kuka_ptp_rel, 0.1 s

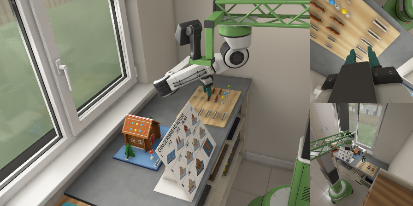R joints -26 66 103 124 -65 -82 34, 543 -244 164, -8 -18 -98, -72 69 -7, 38. Torso joints 599. Base. Camera 37 1234 1052, 45 -73 -52, -88 -46 -11

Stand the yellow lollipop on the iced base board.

PTP_REL {A1 4.71, A2 -0.64, A3 -1.07, A4 -0.78, A5 2.36, A6 -0.63, A7 -3.32}
GRIP(39.0)
